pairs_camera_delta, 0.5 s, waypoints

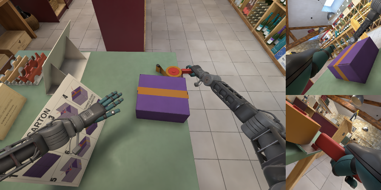R 350 -154 949, -9 14 99, -24 -96 12, 0, tips 31 78 87, 20 103 122, 4 48 81, -8 20 67. L -150 88 586, 35 13 93, -62 78 12, 28, tips 56 -104 75, 26 -141 100, 4 -153 102, -18 -145 97. Base. Head -25 58. Camera 708, 0 -53 -85

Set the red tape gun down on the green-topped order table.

R: position x=-1 y=+5 z=+8 rotation rx=-0.5 ry=-0.8 rz=+0.5 thumb thumb_x=-1 thumb_y=+13 thumb_z=-19 index index_x=+0 index_y=-1 index_z=+0 middle middle_x=+0 middle_y=+2 middle_z=-4 ring ring_x=+0 ring_y=-1 ring_z=-3 | L: position x=+0 y=+0 z=+0 grip=+1 thumb thumb_x=+0 thumb_y=+0 thumb_z=+1 index index_x=+0 index_y=-3 index_z=-4 middle middle_x=+0 middle_y=+0 middle_z=+0 ring ring_x=+0 ring_y=+0 ring_z=-1 | base forward=+0 left=+0 turn_left=+0.0
